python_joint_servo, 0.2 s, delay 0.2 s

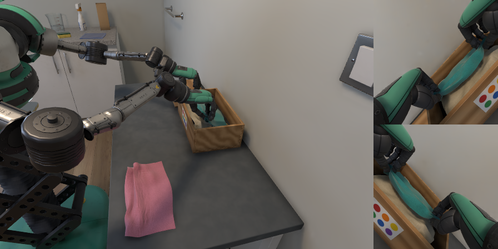R joints 82 37 -80 88 31 -51 53, 689 -108 893, 34 -2 -94, 92 22 33, 0, tips 15 38 123, 19 53 126, 4 53 127, -12 47 122, -28 49 109. L joints 71 29 -63 85 26 -54 40, 697 73 895, 35 0 -94, -90 27 -33, 0, tips 13 -37 124, 18 -51 126, 3 -49 126, -13 -47 122, -28 -49 109. Torso joints 210. Base. Camera 452 -741 1312, 21 80 -56, 97 -24 2
right.servo_j([1.435, 0.651, -1.397, 1.544, 0.535, -0.890, 0.927])
right.gripper.move(0.000)
right.move_thumb(0.015, 0.038, 0.123)
right.move_index(0.019, 0.053, 0.126)
right.move_middle(0.004, 0.053, 0.127)
right.move_ring(-0.012, 0.047, 0.122)
right.move_little(-0.028, 0.049, 0.109)
left.servo_j([1.237, 0.508, -1.104, 1.476, 0.462, -0.940, 0.693])
left.gripper.move(0.000)
left.move_thumb(0.013, -0.037, 0.124)
left.move_index(0.018, -0.051, 0.126)
left.move_middle(0.003, -0.049, 0.126)
left.move_ring(-0.013, -0.047, 0.122)
left.move_little(-0.028, -0.049, 0.109)
torso.move(0.210)
base.move(0.000, 0.000, 0.000)

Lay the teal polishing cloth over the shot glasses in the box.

right.servo_j([1.436, 0.651, -1.396, 1.542, 0.536, -0.889, 0.926])
right.gripper.move(0.015)
right.move_thumb(0.015, 0.027, 0.124)
right.move_index(0.021, 0.062, 0.125)
right.move_middle(0.004, 0.064, 0.125)
right.move_ring(-0.014, 0.070, 0.124)
right.move_little(-0.029, 0.068, 0.110)
left.servo_j([1.237, 0.508, -1.104, 1.476, 0.463, -0.940, 0.692])
left.gripper.move(0.016)
left.move_thumb(0.015, -0.027, 0.124)
left.move_index(0.021, -0.066, 0.126)
left.move_middle(0.003, -0.066, 0.125)
left.move_ring(-0.013, -0.067, 0.122)
left.move_little(-0.028, -0.071, 0.110)
